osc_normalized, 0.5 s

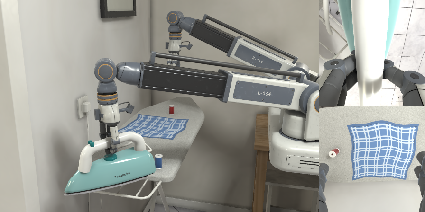R 594 -248 1156, 0 0 -100, 0 100 0, 126, tips 0 -75 146, 12 74 147, -12 74 147. L 622 452 1032, -4 0 -100, -71 70 3, 0, tips 0 6 143, 12 0 144, -12 -1 144. Camera 209 1355 1451, 27 -92 -28, -96 -28 0

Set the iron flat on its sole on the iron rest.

[0.000, 0.000, 0.000, 0.000, 0.000, 0.000, -1.00, 0.000, 0.000, 0.000, 0.000, 0.000, 0.000, 0.000, 0.000, 0.000, 0.026, 0.000, -0.131, 0.004, 0.007, -0.537, 1.00, 0.000, 0.000, 0.000, 0.000, 0.000, 0.000, 0.000, 0.000, 0.000]
